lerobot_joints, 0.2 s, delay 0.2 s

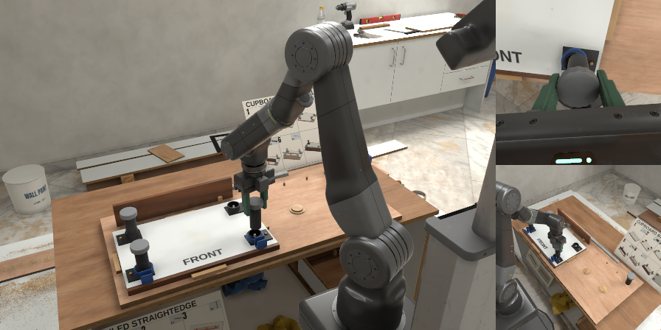R joints -24 29 102 0 49 -169, 458 106 961, 0 0 -100, 22 -98 0, 49. Torso joints 479. Base. Camera -508 520 1671, 81 -33 -48, -39 -92 -3
{"j1.pos": -23.9, "j2.pos": 29.4, "j3.pos": 101.6, "j4.pos": 0.0, "j5.pos": 49.0, "j6.pos": -168.6, "grip.pos": 44, "t1.pos": 479.3, "forward.pos": 0.0, "left.pos": 0.0, "turn_left.pos": 0.0}

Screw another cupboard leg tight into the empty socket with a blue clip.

{"j1.pos": -25.8, "j2.pos": 29.7, "j3.pos": 102.9, "j4.pos": 0.2, "j5.pos": 47.5, "j6.pos": -168.4, "grip.pos": 36, "t1.pos": 479.3, "forward.pos": 0.0, "left.pos": 0.1, "turn_left.pos": 0.0}
